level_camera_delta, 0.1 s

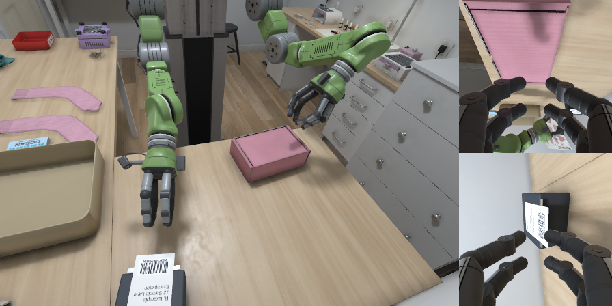R -110 443 232, 8 42 -90, -4 91 42, 21, tips 18 -18 147, 18 18 147, -18 18 147, -18 -18 147. L 232 390 535, -55 79 -28, 41 -3 -91, 22, tips 19 19 146, 18 -19 147, -18 -19 146, -18 19 147. Base. Camera 566, 6 71 70, 100 -8 0

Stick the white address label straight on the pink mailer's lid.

R500531473500500500482t500506498i500491497m500491497r500509497 L500500500i500500500m500499499r500499500 B500500500
